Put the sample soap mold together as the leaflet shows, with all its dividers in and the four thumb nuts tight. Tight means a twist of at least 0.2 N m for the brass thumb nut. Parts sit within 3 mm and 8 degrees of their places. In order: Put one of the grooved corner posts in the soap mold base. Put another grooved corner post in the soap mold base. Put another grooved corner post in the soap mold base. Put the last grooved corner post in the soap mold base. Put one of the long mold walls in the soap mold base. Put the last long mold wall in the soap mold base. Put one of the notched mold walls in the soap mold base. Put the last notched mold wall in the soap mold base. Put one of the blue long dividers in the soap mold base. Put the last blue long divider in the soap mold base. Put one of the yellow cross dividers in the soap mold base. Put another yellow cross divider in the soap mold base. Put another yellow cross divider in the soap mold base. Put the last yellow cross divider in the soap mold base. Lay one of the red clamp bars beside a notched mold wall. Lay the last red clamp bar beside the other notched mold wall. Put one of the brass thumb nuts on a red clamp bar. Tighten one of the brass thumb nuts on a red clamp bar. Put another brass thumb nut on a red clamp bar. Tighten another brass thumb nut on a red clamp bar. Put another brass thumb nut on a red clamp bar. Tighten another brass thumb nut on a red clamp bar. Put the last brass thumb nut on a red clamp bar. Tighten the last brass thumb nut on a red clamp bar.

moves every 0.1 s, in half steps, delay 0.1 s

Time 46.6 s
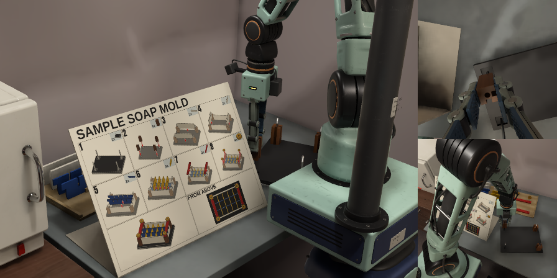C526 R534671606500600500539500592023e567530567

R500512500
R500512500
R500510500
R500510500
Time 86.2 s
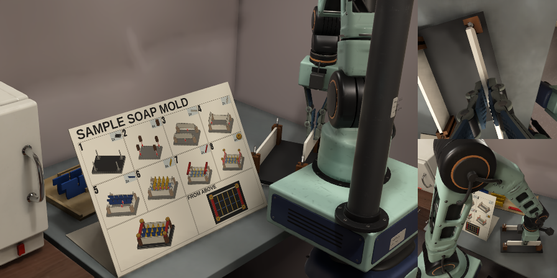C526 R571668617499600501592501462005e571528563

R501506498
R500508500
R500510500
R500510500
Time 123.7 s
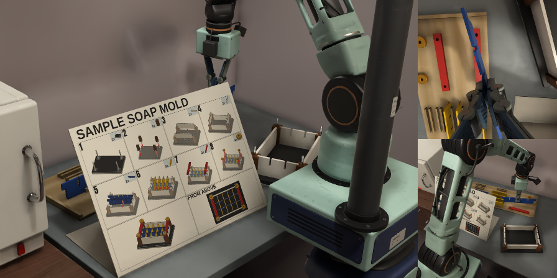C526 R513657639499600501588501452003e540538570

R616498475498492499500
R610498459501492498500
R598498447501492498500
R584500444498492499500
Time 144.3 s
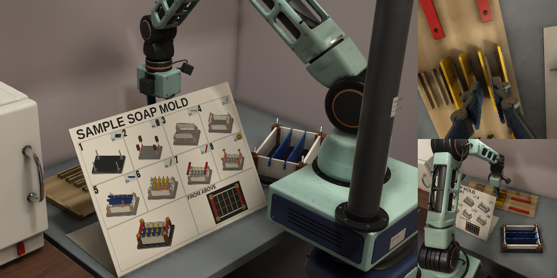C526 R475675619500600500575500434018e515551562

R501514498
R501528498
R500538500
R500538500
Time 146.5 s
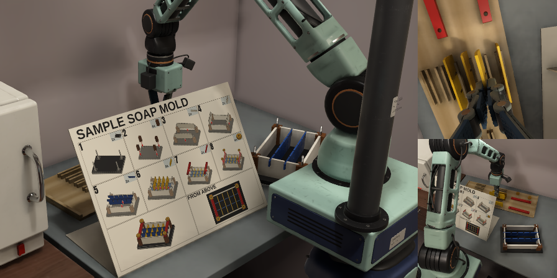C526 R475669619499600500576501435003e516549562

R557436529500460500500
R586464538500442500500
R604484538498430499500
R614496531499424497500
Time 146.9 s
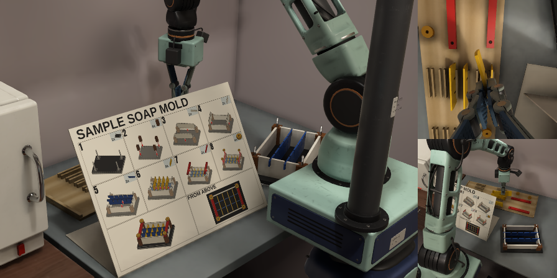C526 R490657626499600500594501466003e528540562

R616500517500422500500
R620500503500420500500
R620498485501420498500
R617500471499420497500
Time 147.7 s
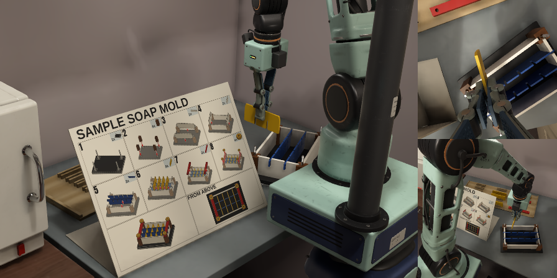C526 R541657618500600501566499575003e558527559

R556506451499450497500
R531514471499472497500
R512534488498488499500
R503550499500496500500
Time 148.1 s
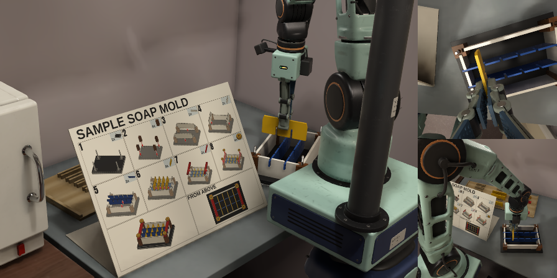C526 R551659609501600501539499592003e565524552

R500548500
R500534500
R500516500
hold
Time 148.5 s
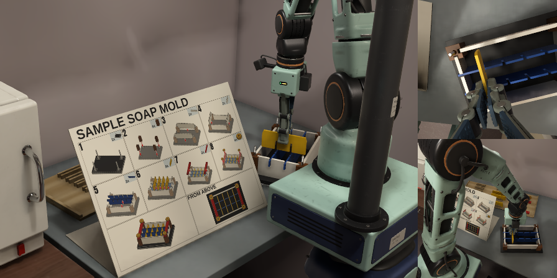C526 R552669609501600501538499592003e563527559

hold
R500500500
R500502500
R498506499500498500500
R498508499
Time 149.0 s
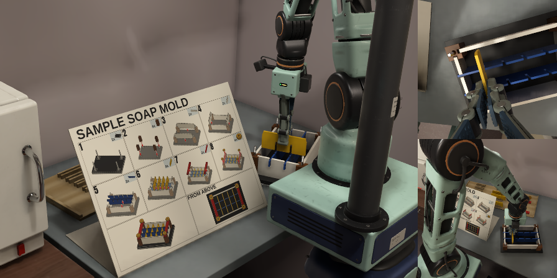C526 R552669609501600501538499592003e563527560

R501510498
R501512498
R500512500
R499510502
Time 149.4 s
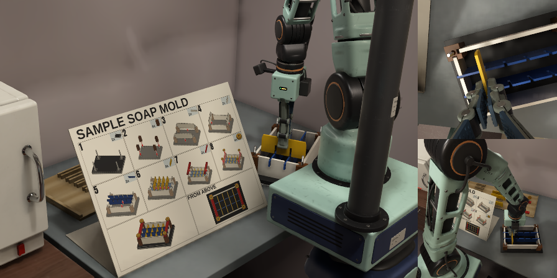C526 R551671609501600501537499593003e562528562

R500510500
R500510500
R500512500
R500512500
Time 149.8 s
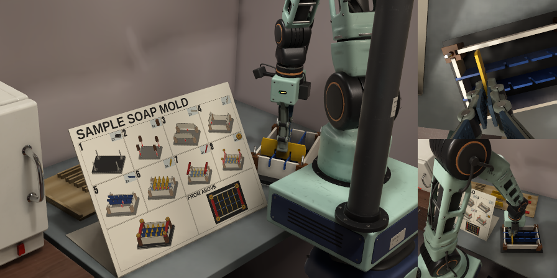C526 R551674609501600501537499593003e561529564

R500510500
R500510500
R500512500
R500512500
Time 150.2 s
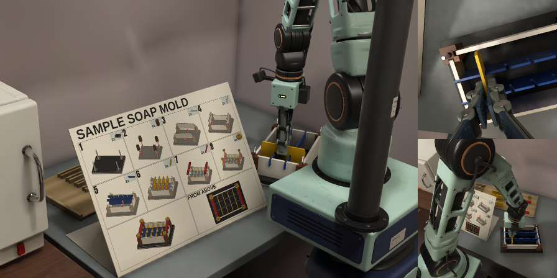C526 R551676609501600501537499593003e561530566

R500510500
R500510500
R500510500
R500510500
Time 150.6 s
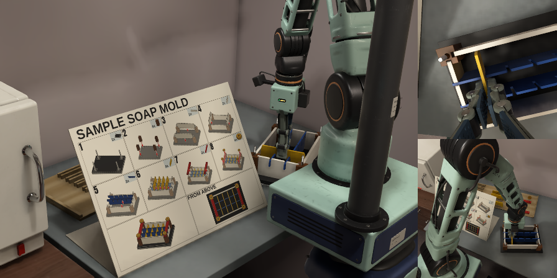C526 R551679609501600501537499593003e560531568

R500510500
R500512500
R500512500
R500512500
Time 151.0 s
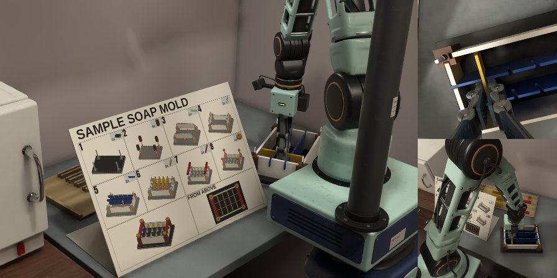C526 R551681609501600501537499593003e560533570

R500510500
R500506500
R500500500
hold
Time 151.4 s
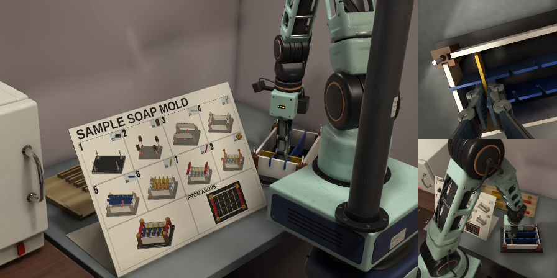C526 R551682609501600501537499593003e559533572

hold
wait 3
R500500500500500500514
R500500500500500500508
hold
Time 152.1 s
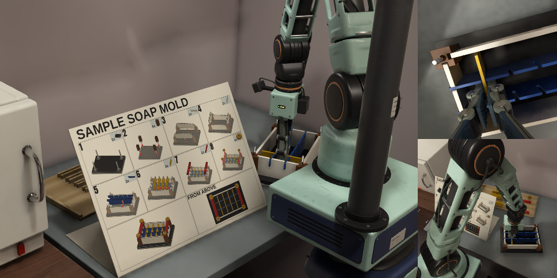C526 R551682609501600501537499593005e559533571

hold
R500494500
R500480500
R500460500
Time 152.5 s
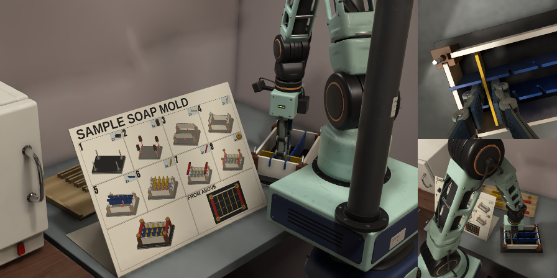C526 R551682609501600501537499593014e560533571

R500438500
R499430502500500500504
R497448505500498500500
R490470517498492499500
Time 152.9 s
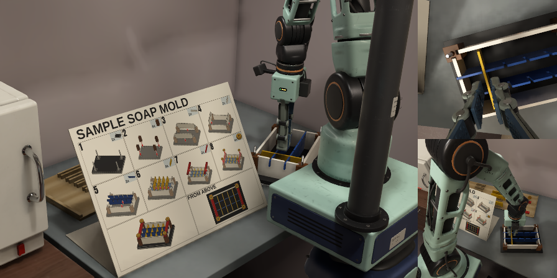C526 R551670609501600501537498593015e562527560

R472488540498482499500
R457498559500472500500
R440502576500462500500
R423500583499454502500
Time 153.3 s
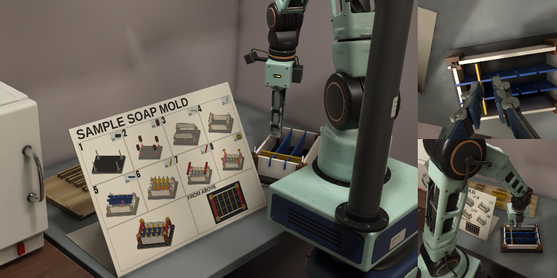C526 R546666617501600501525499597018e561528563

R410500579499452502500
R402500562500454500500
R393502540502454501500
R386502517502454501500
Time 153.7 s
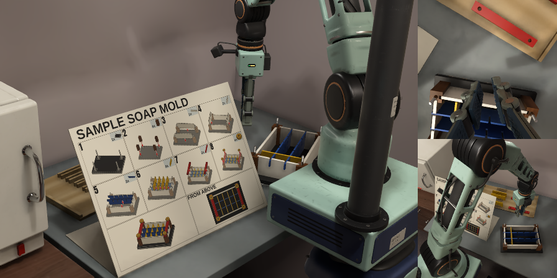C526 R527666634501600500490500600018e555537575

R386500489502454501500
R390500466501454503500
R398502445501454503500
R407512434501456503500
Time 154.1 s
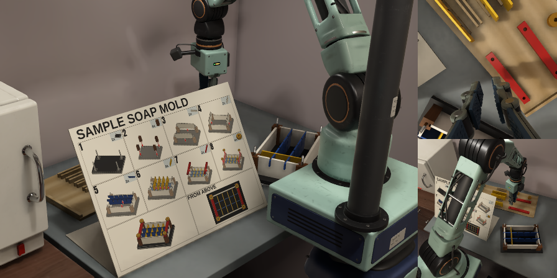C526 R502666632501600500456500590018e545542578

R417532428500458500500
R433544435500464500500
R454538452499474502500
R478526472499484502500
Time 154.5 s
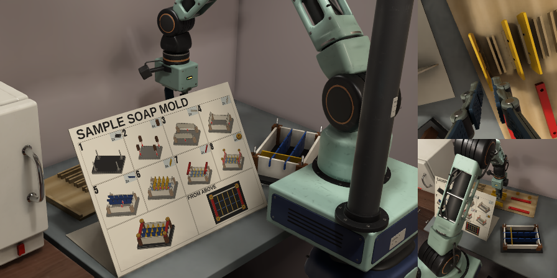C526 R483672617501600500430500571018e536545577

R492510489
hold
R501500498
hold
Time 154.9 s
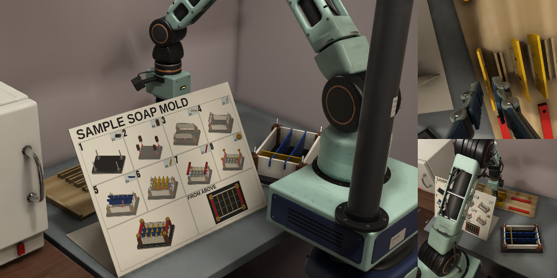C526 R480675613500600500425500566018e534546577

R500504500
R500510500
R500522500
R500536500
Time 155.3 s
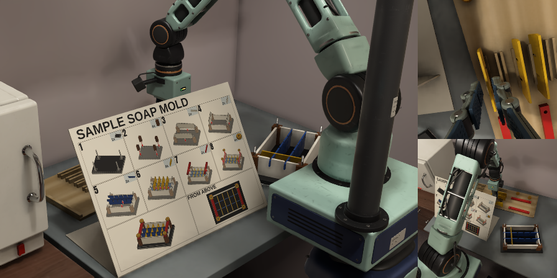C526 R480676613500600500425500566018e534547577

R499540502
R502532501
R502518501
R500508500
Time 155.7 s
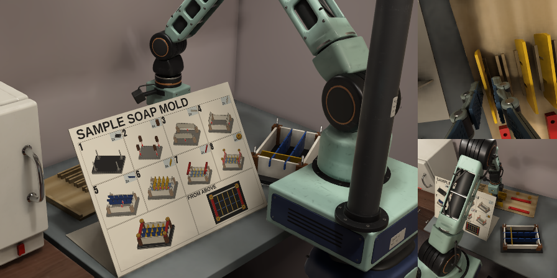C526 R480684613500600500425500566018e532551580

hold
R500500500
R500500500500500500482
hold
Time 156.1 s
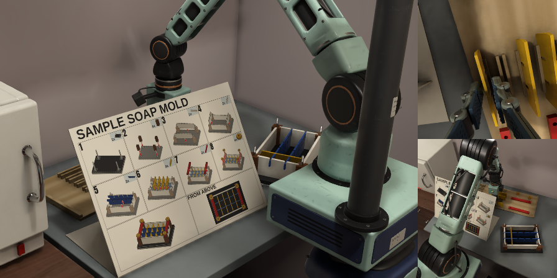C526 R480685613500600500425500566018e531551580

R500500500
hold
hold
hold
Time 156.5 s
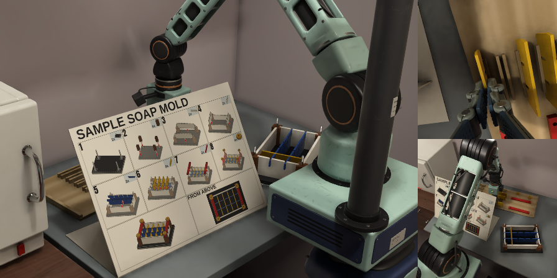C526 R480685613500600500425500566003e531551580

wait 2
R500484500
R500464500
R500440500
R502420501
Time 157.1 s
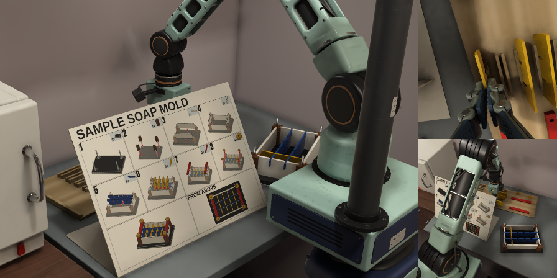C526 R480681613500600500425500566003e532549579

R510408507500506500500
R523412517498512499500
R548436538498526499500
R573462552500538500500
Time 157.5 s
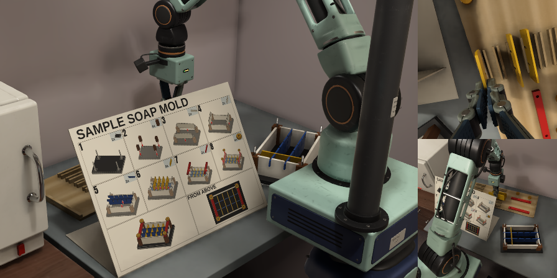C526 R483662615500600500428499570003e540540573

R593482557500548500500
R604496551500550500500
R612500539500552500500
R616500526501552498500
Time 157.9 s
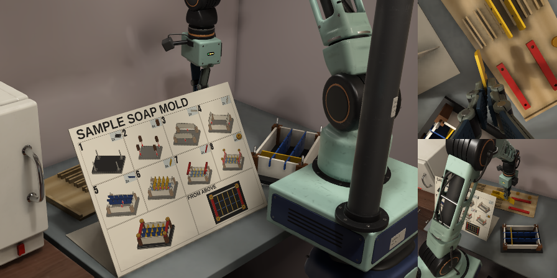C526 R502657627499600500456499590003e549536572

R618500507501552498500
R618500493501552498500
R617500477500552500500
R613500462500552500500
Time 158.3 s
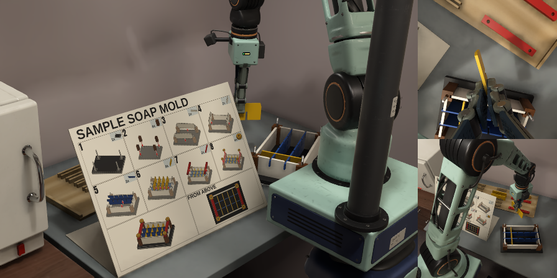C526 R528657630499600501494499600003e558531568

R601498455499548497500
R586500454499542497500
R558506465499530497500
R533516478499518497500
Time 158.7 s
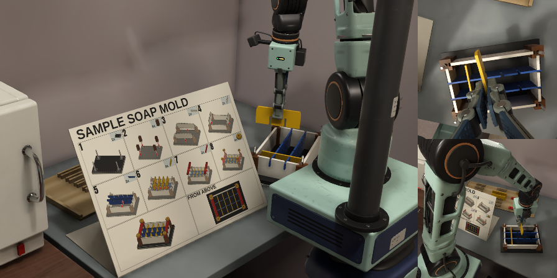C526 R551657621499600502531498595003e565526558

R513534491
R504550497
R500548500500500500500
R500532500
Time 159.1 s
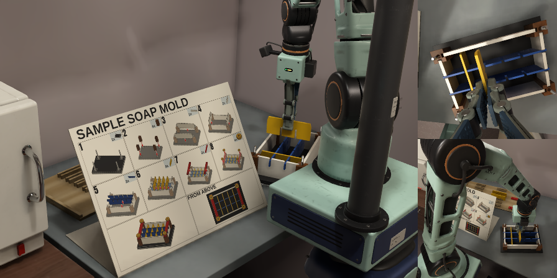C526 R555664618501600501538499592003e565527561

R500514500
hold
hold
R500500500
R500502500
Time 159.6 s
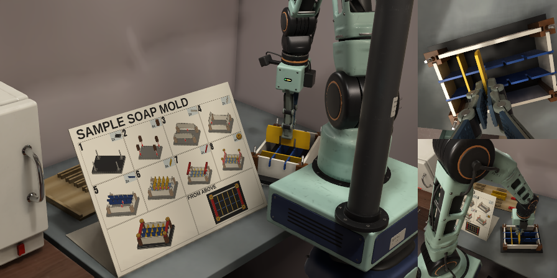C526 R555669618500600502538498592003e564529564

R500506500499498502500
R500508500
R500510500
R498510499
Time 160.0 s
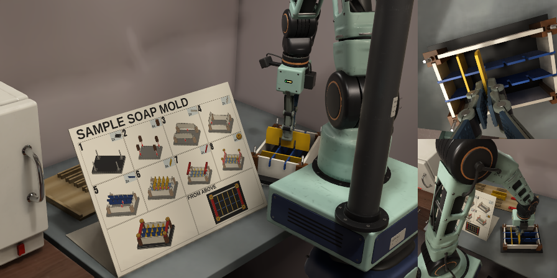C526 R555670618500600501538499593003e565529565

R498512499
R500512500
R500512500
R500510500
